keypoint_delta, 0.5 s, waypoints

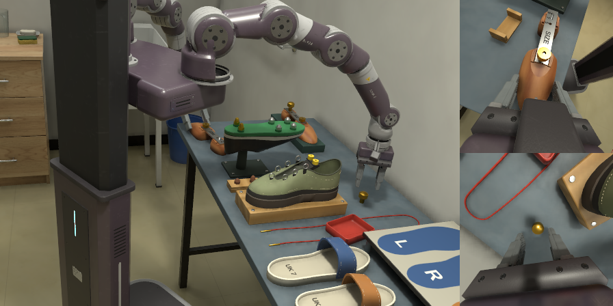R 482 697 1279, 1 100 1, -99 1 15, 48. L -46 738 1689, 39 70 -60, -83 -1 -55, 70. Base. Camera 1563, 4 44 89, 100 -10 0

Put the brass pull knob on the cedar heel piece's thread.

R493535497 L500501500505500502497499497 B500500500
